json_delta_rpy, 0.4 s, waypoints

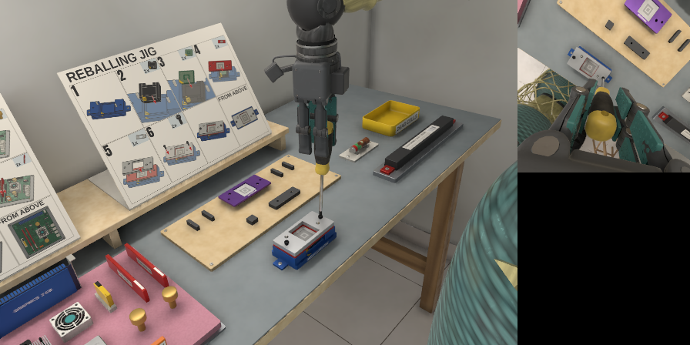R 523 -85 209, 0 1 -100, 45 -89 0, 31. Camera 32 380 570, 70 -48 -53, -60 -79 -9

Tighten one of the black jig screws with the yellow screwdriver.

{"arm": {"position": {"x": -0.8, "y": -0.9, "z": -1.4}, "rotation": {"roll": 0.0, "pitch": 0.5, "yaw": -50.9}, "grip": 0.20}}
